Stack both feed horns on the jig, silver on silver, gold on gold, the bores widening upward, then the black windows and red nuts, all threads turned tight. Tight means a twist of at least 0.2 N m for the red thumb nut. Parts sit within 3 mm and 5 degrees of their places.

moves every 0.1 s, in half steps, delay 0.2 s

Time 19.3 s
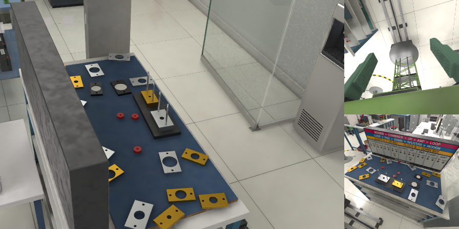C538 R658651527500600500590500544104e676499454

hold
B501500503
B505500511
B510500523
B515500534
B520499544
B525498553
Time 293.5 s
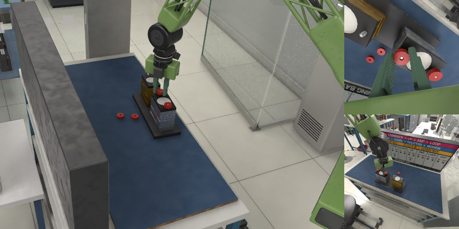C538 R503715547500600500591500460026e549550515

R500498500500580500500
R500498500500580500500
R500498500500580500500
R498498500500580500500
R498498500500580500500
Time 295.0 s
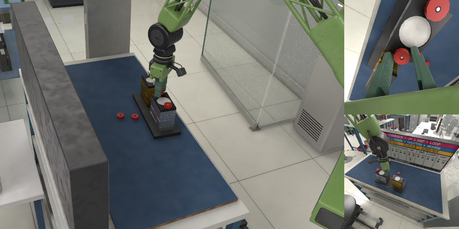C538 R503715546500600500469500405034e549550515

R500500500500420500500
R500500500500420500500
R500500500500420500500
R500500500500420500500
R500500500500422500500
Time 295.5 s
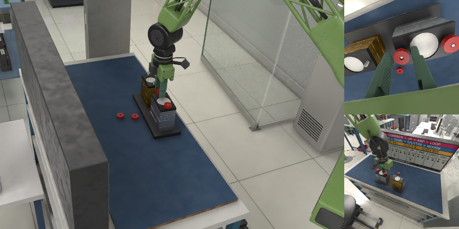C538 R503715546500600500543500410034e549550515

R500500500500422500500
R500500500500420500500
R500500500500420500500
R500500500500420500500
R500500500500420500500
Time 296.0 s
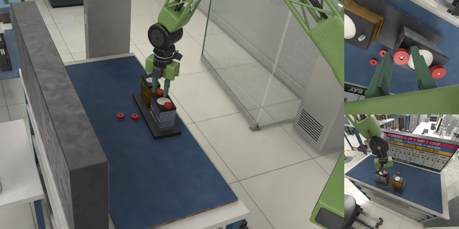C538 R503715546500600500593500463034e549550515

R500500500500420500500
R500500500500420500500
R500500500500420500500
R500500500500420500500
R500500500500422500500
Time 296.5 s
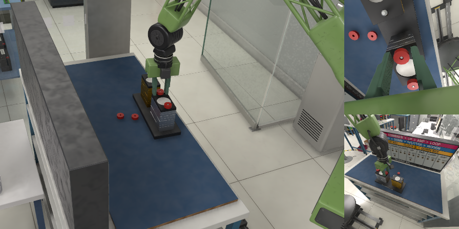C538 R503715546500600500593500538034e549550515

R500500500500422500500
R500500500500420500500
R500500500500420500500
R500500500500420500500
R500500500500420500500
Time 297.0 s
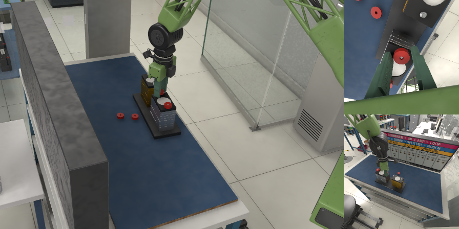C538 R503715546500600500541500591034e549550515

R500500500500420500500
R500500500500420500500
R500500500500420500500
R500500500500420500500
R500500500500420500500
